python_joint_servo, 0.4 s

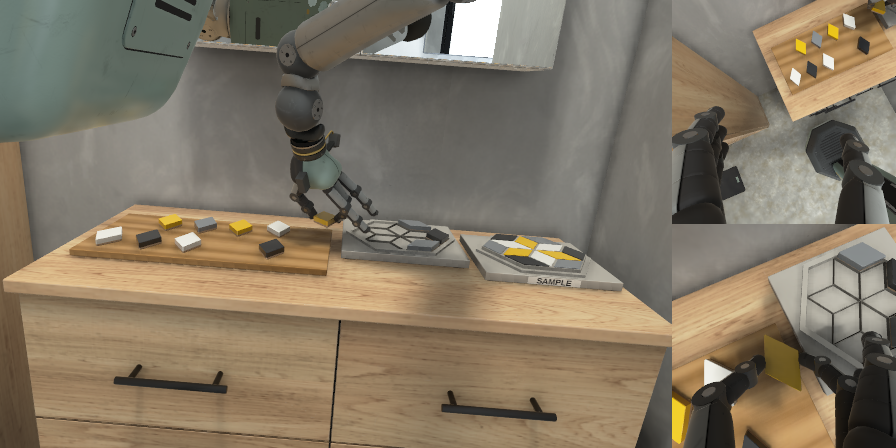R joints 91 26 -116 84 -64 -26 -98, 669 -224 65, 43 -24 -87, -42 -91 5, 36, tips 0 -30 145, 23 89 139, 0 24 146, -23 89 140. L joints -52 108 86 144 -84 11 -138, 425 266 333, 41 -14 -90, -51 -85 -10, 126, tips 0 76 145, 23 -74 147, 0 -74 147, -23 -74 147. Torso joints 813. Base. Camera -208 -209 315, 96 -4 -29, -2 -100 7
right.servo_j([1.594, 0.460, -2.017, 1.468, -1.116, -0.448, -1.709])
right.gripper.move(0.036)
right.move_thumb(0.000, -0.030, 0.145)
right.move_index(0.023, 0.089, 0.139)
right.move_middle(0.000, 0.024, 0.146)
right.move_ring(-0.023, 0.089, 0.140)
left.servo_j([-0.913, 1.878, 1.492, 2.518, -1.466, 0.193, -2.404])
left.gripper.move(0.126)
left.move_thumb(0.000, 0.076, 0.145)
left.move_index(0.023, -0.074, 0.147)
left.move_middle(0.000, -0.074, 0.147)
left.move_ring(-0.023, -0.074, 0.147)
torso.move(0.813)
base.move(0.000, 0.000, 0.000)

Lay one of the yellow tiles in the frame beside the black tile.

right.servo_j([1.681, 0.682, -2.102, 1.582, -0.929, -0.386, -2.181])
right.gripper.move(0.021)
right.move_thumb(0.000, -0.023, 0.144)
right.move_index(0.023, 0.088, 0.140)
right.move_middle(0.000, 0.014, 0.144)
right.move_ring(-0.023, 0.092, 0.138)
left.servo_j([-0.914, 1.878, 1.492, 2.517, -1.466, 0.192, -2.405])
